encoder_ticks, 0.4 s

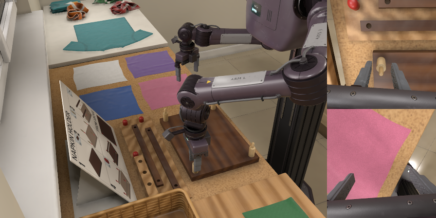R joints -29 -7 19 127 21 -98 24, 270 -338 61, 0 0 -100, -90 -43 0, 110. L joints 73 44 -97 91 -70 -13 130, 468 216 65, 0 0 -100, -9 -100 0, 38. Torso joints 795. Base. Camera 763 900 814, -23 -78 -58, -95 32 -5
1721,1966,2260,3489,2288,936,2321,110,2874,2551,943,3081,1247,1905,3527,38,795,0,0,2048

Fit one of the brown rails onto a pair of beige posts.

1721,1965,2261,3489,2288,936,2320,110,2892,2562,957,3106,1217,1912,3543,38,795,0,0,2048
